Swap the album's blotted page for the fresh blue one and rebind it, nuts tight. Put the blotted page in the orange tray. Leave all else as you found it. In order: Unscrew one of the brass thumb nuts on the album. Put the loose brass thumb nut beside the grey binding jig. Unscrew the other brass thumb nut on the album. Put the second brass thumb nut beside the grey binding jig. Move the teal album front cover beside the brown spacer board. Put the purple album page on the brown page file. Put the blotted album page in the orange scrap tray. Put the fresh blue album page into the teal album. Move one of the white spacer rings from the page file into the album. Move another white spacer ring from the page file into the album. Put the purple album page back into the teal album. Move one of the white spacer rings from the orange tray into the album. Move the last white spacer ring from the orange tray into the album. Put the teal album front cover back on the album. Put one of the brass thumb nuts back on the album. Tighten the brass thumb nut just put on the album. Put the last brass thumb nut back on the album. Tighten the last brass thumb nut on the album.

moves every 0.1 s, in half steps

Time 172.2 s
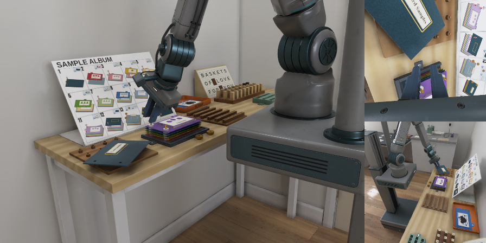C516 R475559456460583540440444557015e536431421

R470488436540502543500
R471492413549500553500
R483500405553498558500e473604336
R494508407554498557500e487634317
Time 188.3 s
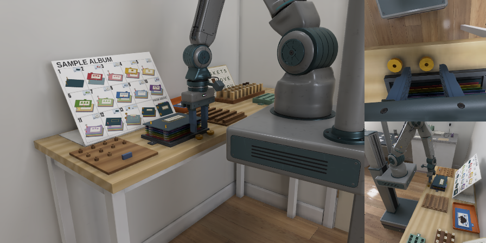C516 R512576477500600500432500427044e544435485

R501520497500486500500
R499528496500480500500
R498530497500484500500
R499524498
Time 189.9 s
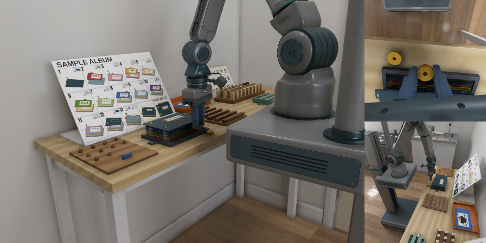C516 R511571476500600501446500416023e548433485

R444446510499488498500
R418464515499488498500
R398480518500488500500
R384492522500488500500
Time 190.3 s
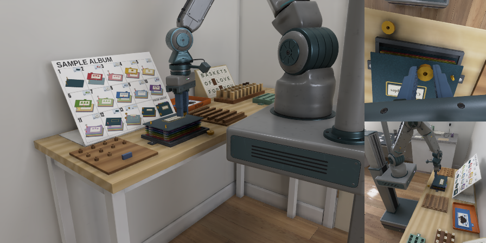C516 R496563479501600500453500412023e550435489

R388502522501488502500
R408510518501490502500
R438514512501492502500
R466516507
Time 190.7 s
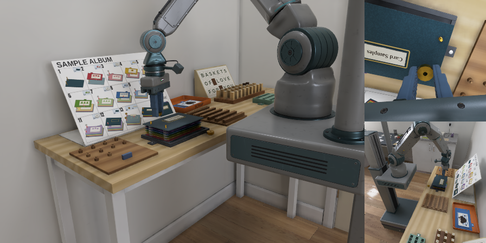C516 R477564483501600500460500408023e539444495

R485514503
hold
hold
hold
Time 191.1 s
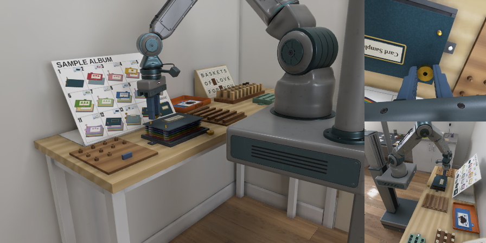C516 R475566483500600500461500408023e537446496

R492500503
R485500506
R482502505
R487504502
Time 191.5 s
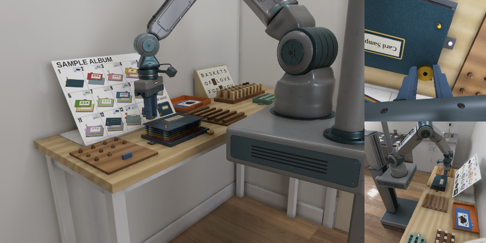C516 R473567484500600500461500408023e536447496

R491508501
R497512499
R500512500
R500510500
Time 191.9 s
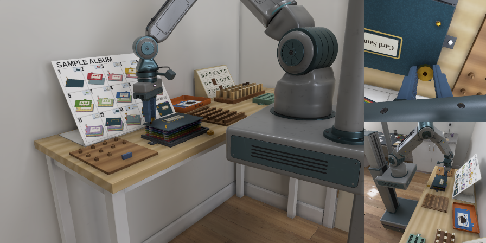C516 R472569484500600500460500408023e534449497

R500508500
R500506500500508500500
R502504499498548501500
R502502499498594501500
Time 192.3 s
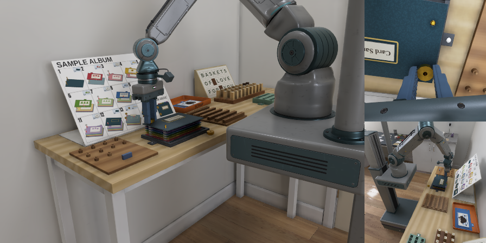C516 R472570484500600500442500418023e533449496

R502500499500622500500
R499500498500628500500
R499500498500628500500
R501500497501628502500
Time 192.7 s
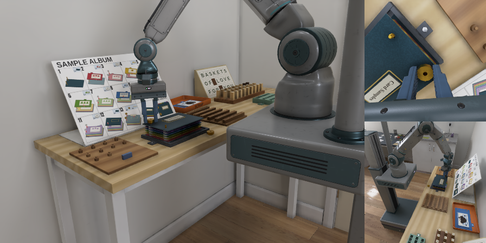C516 R472570484500600500400500494023e530445487

R501500497501628502500
R501500497500628500500
R499500498498628501500
R499502498501628502500
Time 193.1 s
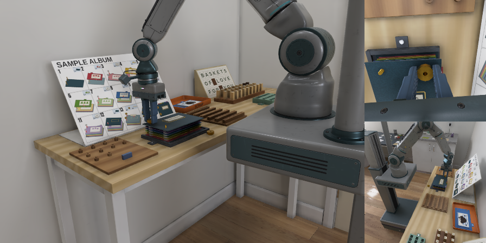C516 R472570484500600500433500574023e526442478

R499502498501628502500
R499502496500628500500
R499502496498628501500
R499502496498628501500
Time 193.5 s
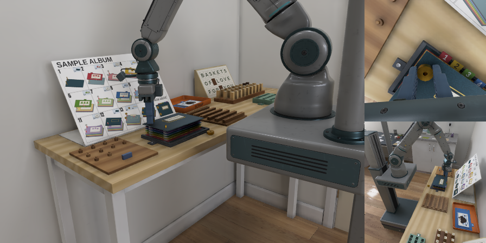C516 R472570484500600500516500599023e523441470

R499502496500626500500
R499502496500626500500
R499502496500628500500
R498502494498628501500
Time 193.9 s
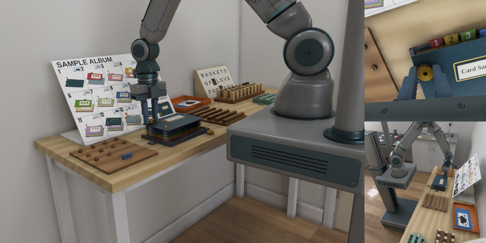C516 R472570484500600500587500549023e520441461

R498504494500628500500
R498504494500628500500
R500504493498628501500
R500504493498628501500
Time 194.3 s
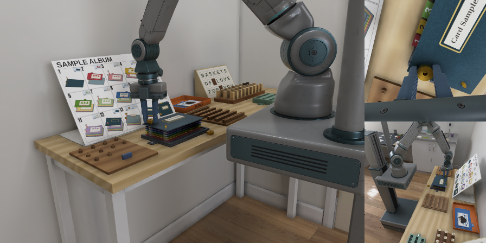C516 R472570485500600500593500463023e516442452

R500504493497626499500
R499504491499626498500
R499506491499628498500
R499506491499628498500
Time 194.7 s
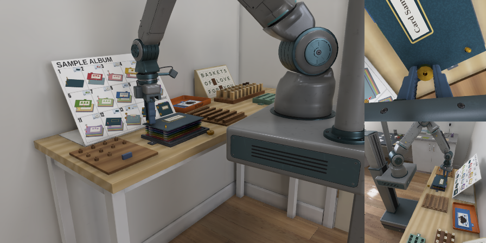C516 R472570485500600501529501404023e513444443

R499506491497628499500
R500506490497618499500
R500506490497578499500
hold
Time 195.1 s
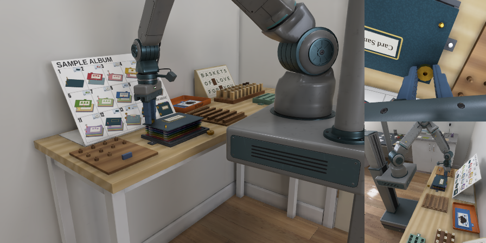C516 R472570485500600502462501407023e510448435

hold
hold
R500500500500500500500
hold
hold
